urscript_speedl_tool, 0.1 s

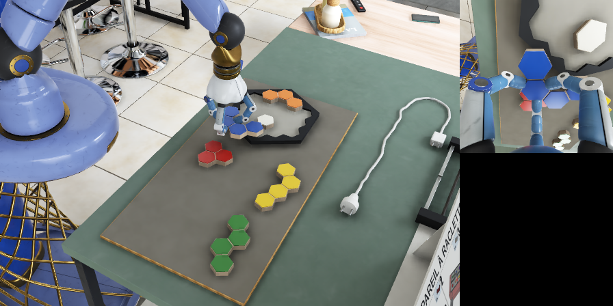R -4 810 976, 0 100 -1, 69 0 -73, 33, tips 0 -26 132, 20 12 132, -20 13 132. Base. Camera 864, 0 68 73, 100 0 0

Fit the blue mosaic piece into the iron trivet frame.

speedl(in_tool([0.198, -0.083, -0.006, -0.01, 0.00, 0.27]), a=5)
rq_move(222)
set_thumb([0.000, 0.000, 0.000])
set_index([0.000, 0.000, 0.000])
set_middle([0.000, 0.000, 0.000])
set_base([0.000, 0.000, 0.00])
